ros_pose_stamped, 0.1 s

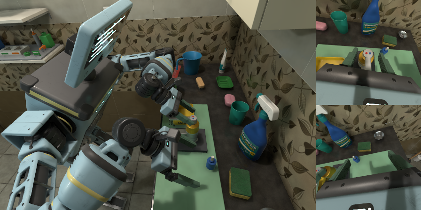R 581 -258 210, 77 10 -63, 13 -99 -1, 110. L 561 -37 171, 79 -2 -62, -3 -100 0, 60. Base. Camera 572 -519 662, -21 72 -67, 97 22 -7
right_pose: {position: {x: 0.5813, y: -0.2579, z: 0.2105}, orientation: {x: -0.901, y: -0.057, z: -0.428, w: 0.030}}
right_gripper: {position: 0.1100}
left_pose: {position: {x: 0.5612, y: -0.0370, z: 0.1709}, orientation: {x: 0.899, y: -0.016, z: 0.437, w: 0.006}}
left_gripper: {position: 0.0599}
base: {forward: 0.0000, left: 0.0000, turn_left: 0.000}

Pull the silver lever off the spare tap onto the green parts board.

right_pose: {position: {x: 0.5811, y: -0.2579, z: 0.2106}, orientation: {x: -0.901, y: -0.057, z: -0.428, w: 0.030}}
left_pose: {position: {x: 0.5696, y: -0.0372, z: 0.1566}, orientation: {x: 0.899, y: -0.016, z: 0.438, w: 0.006}}
